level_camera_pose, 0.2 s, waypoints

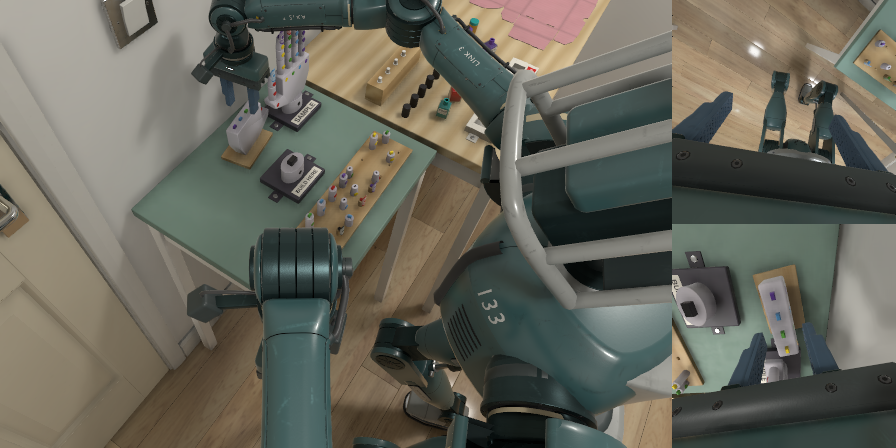R -147 750 762, 0 100 1, -92 0 38, 42. L -11 567 189, 0 100 0, 25 0 97, 110. Base. Camera 877, 5 84 54, 100 -5 0
R463687440500600501408500538042 L497642297500600500525500597110 B500500500

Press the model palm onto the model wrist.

R463692439
